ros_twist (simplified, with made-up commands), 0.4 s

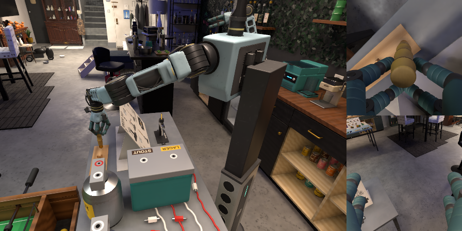R 434 -398 638, 83 44 -35, 45 -89 -7, 112, tips 19 -66 131, 19 66 131, -19 66 131, -19 -66 131. L 522 396 121, 0 0 -100, 27 -96 0, 21, tips 18 17 131, 19 -20 131, -19 -6 127, -19 6 127. Base. Camera -352 790 735, 59 -65 -49, -72 -69 4

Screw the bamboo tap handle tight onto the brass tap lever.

right_twist: {linear: {x: 0.001, y: 0.000, z: 0.000}, angular: {x: 0.00, y: 0.00, z: 0.00}}
right_gripper: {position: 0.112}
right_thumb: {thumb_x: 0.000, thumb_y: 0.000, thumb_z: 0.000}
right_index: {index_x: 0.000, index_y: 0.000, index_z: 0.000}
right_middle: {middle_x: 0.000, middle_y: 0.000, middle_z: 0.000}
right_ring: {ring_x: 0.000, ring_y: 0.000, ring_z: 0.000}
left_twist: {linear: {x: 0.006, y: -0.003, z: 0.204}, angular: {x: 0.17, y: -0.45, z: 0.04}}
left_gripper: {position: 0.006}
left_thumb: {thumb_x: 0.000, thumb_y: 0.000, thumb_z: 0.000}
left_index: {index_x: 0.000, index_y: 0.000, index_z: 0.000}
left_middle: {middle_x: 0.000, middle_y: 0.000, middle_z: 0.000}
left_ring: {ring_x: 0.000, ring_y: 0.000, ring_z: 0.000}
cmd_vel: {linear: {x: 0.000, y: 0.000}, angular: {z: 0.000}}
